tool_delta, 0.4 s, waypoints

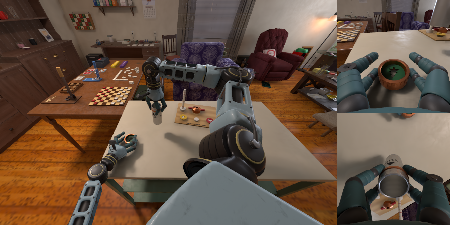R -65 390 450, 1 100 0, -66 0 75, 31, tips 20 -23 129, 19 24 130, -19 23 130, -19 -23 130. L -225 539 376, 29 17 94, 96 0 -29, 57, tips 19 37 131, 19 -37 131, -19 -37 131, -19 37 131. Base. Head -53 42. Camera 572, 0 68 74, 100 0 0

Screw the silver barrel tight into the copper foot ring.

R638540494500501433485t499518494i501470487m501470486r501531486 L500500500500500500501i500499500m500512498r500488499 B500500500
